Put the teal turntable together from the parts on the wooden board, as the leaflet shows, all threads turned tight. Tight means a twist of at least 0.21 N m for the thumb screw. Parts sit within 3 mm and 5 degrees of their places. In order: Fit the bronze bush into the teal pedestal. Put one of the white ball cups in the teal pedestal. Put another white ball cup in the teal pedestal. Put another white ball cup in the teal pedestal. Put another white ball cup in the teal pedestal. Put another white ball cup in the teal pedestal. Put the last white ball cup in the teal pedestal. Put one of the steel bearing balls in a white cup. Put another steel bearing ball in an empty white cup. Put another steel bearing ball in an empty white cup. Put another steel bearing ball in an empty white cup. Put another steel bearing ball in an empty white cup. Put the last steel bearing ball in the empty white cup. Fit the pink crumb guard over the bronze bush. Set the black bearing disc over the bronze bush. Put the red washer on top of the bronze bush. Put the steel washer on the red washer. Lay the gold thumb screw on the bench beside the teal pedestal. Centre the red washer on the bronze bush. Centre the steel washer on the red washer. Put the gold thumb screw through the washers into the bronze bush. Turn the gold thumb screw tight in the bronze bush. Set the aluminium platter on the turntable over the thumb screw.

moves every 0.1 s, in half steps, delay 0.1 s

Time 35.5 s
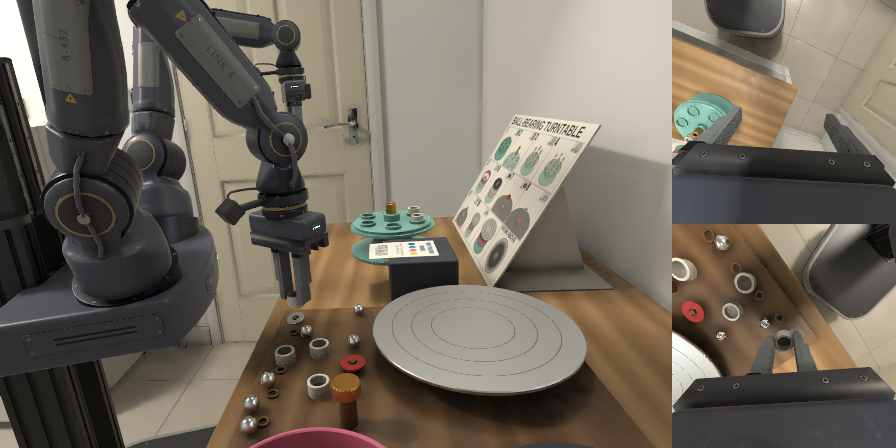C515 R480564396500600500423500564024e438442373 L474515527500600500481500598110e398439523

R549470603
R549470603
R551470605
R551470603
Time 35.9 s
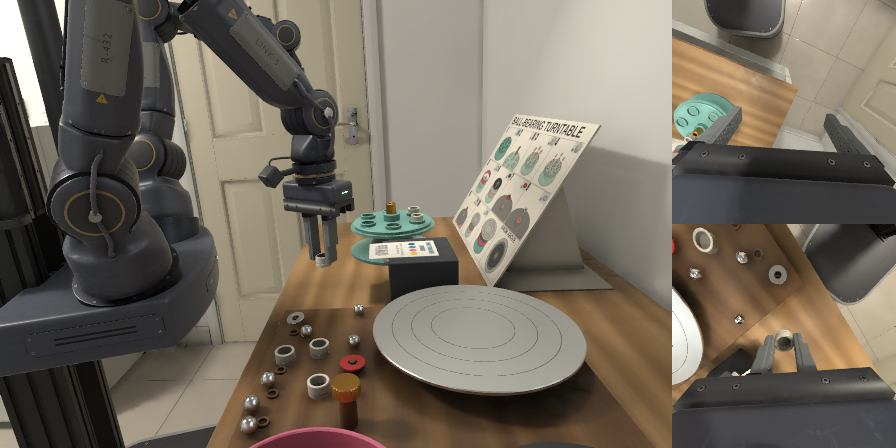C515 R491558417500600500423500564024e447443381 L474515527500600500481500598110e398439523

R551470605
R549470603
R549470601
R551470603
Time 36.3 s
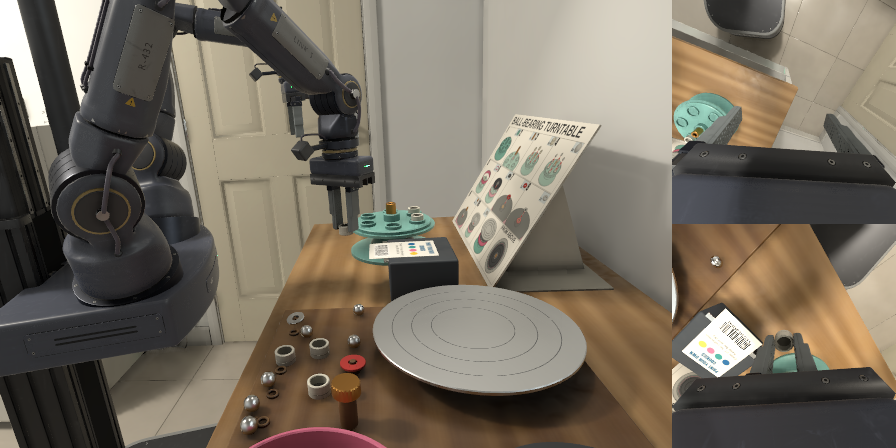C515 R501552439500600500423500564024e455446392 L474515527500600500481500598110e398439523

R551470601
R551472603
R551476605
R553486607
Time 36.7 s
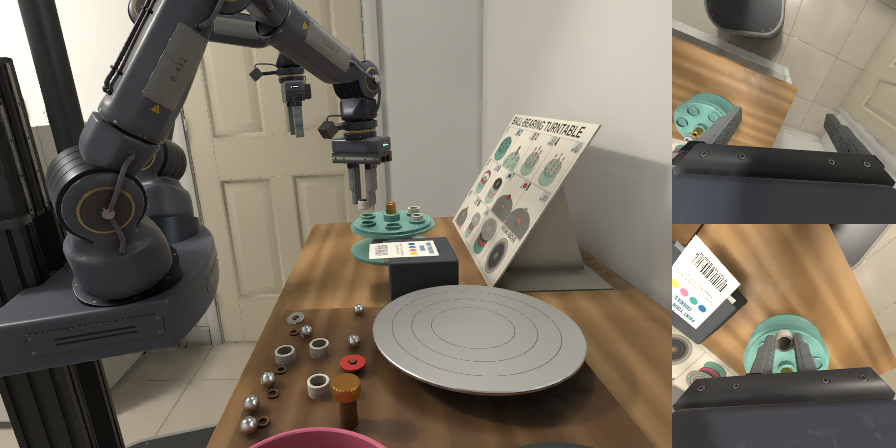C515 R512546460499600500423500564024e463452406 L474515527500600500481500598110e398439523

R553498605
R551510601
R549522597
R539534579
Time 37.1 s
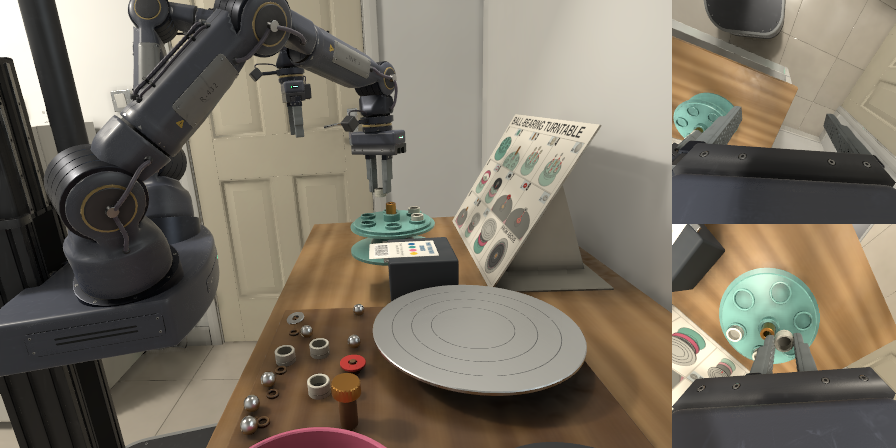C515 R524547484499600500423500564024e473468428 L474515527500600500481500598110e398439523

R521540544
R508530514
hold
hold
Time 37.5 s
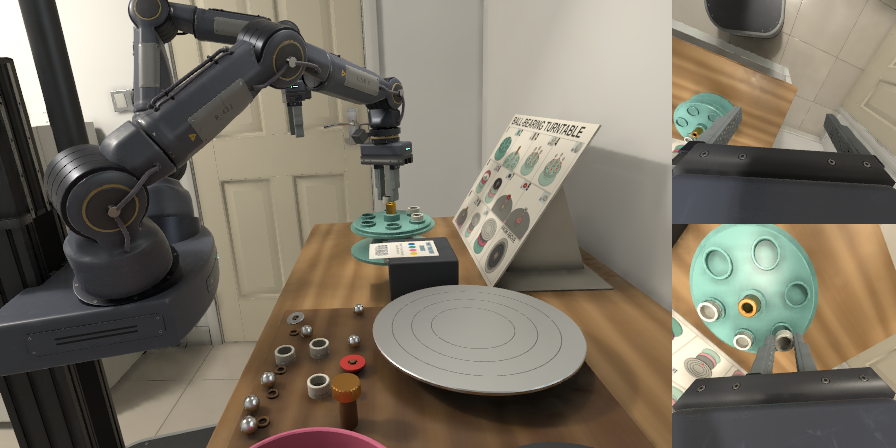C515 R527554490500600500423500564024e475475433 L474515527500600500481500598110e398439523

hold
hold
hold
R498498496
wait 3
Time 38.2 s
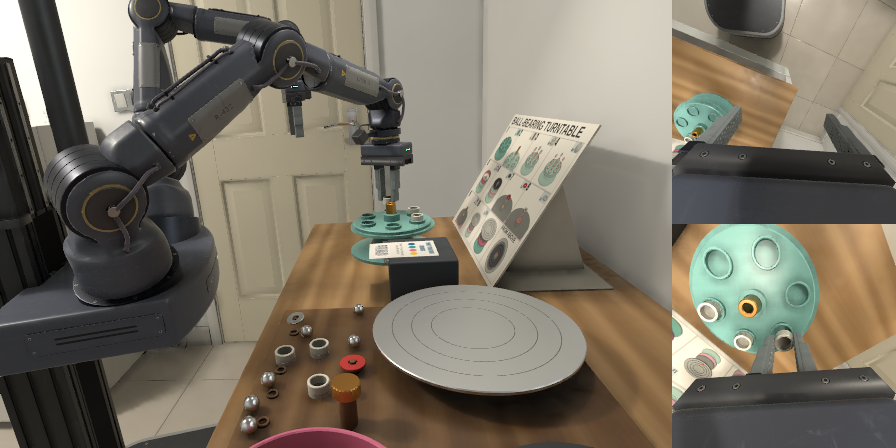C515 R527553490500600500423500564024e475475433 L474515528500600500481500598110e398439523

R500510498
R502522496
R502528496
R500524496500500500516
R498514498
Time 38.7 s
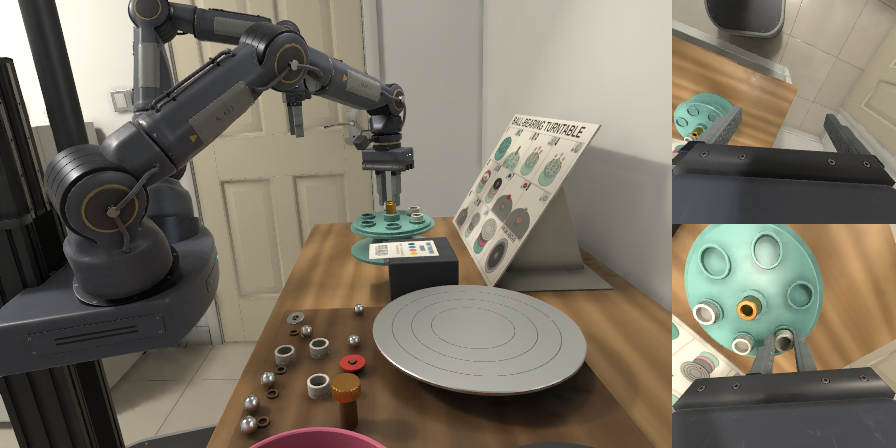C515 R527558489500600500423500564024e476477434 L474515528500600500481500598110e398439523

R498504498
hold
R498496498
R498482498
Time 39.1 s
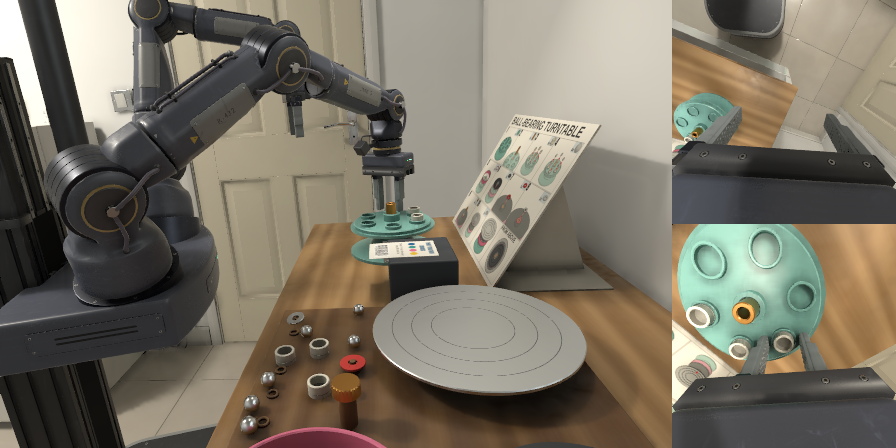C515 R527559489500600500423500564040e477477434 L474515528500600500481500598110e398439523

R498466494
R490448474500506500500
R481442450500512500500
R473452422500518500500
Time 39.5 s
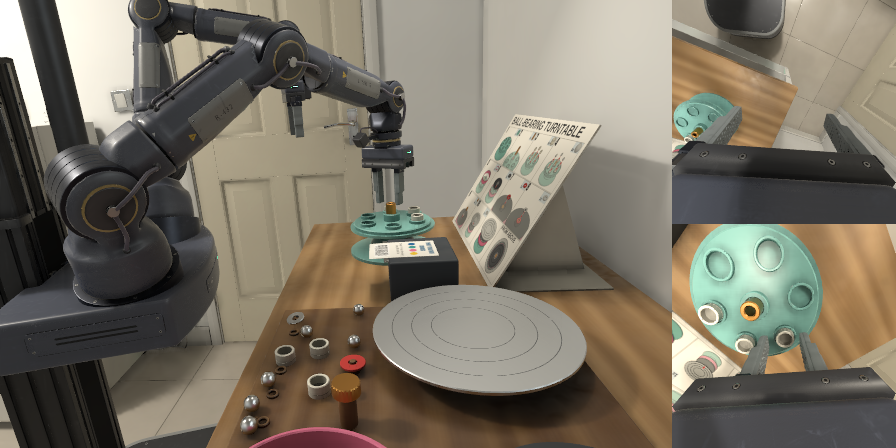C515 R526554488500600500424500565040e475474432 L474515528500600500481500598110e398439523

R467474404500520500500
R461488391500522500500
R461492391500522500500
R461498389500522500500
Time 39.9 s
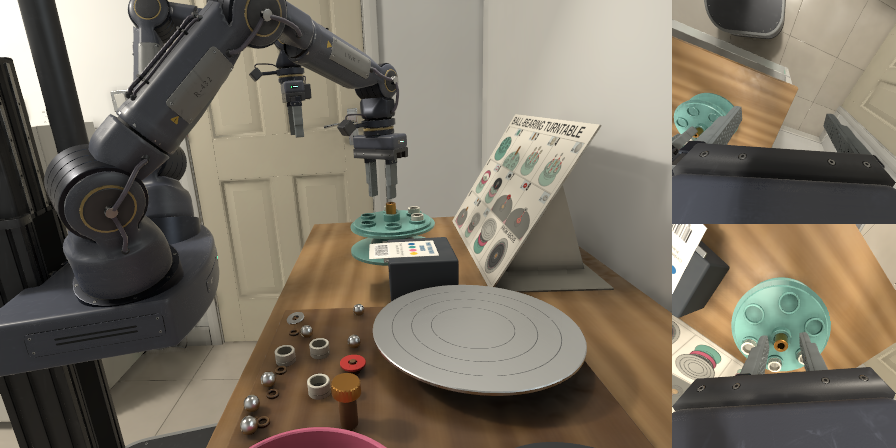C515 R520547470500600500433500574040e469459417 L474515527500600500481500598110e398439523

R461506391500522502500
R461512393498520502500
R461514393498520500500
R461516393500522500500
